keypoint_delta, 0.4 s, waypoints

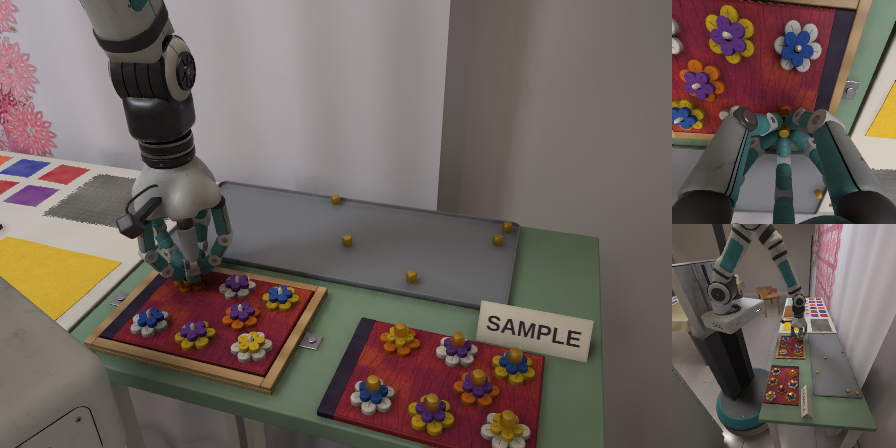R -197 449 629, 0 100 0, -37 0 93, 15, tips 0 -16 146, 15 -5 147, 8 13 145, -9 11 147, -15 -5 145. Base. Camera 491, -2 53 85, 100 3 0

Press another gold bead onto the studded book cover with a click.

R516472508503501492497501507t500496500i503499500m503502501r497504500l498499501 B500500500
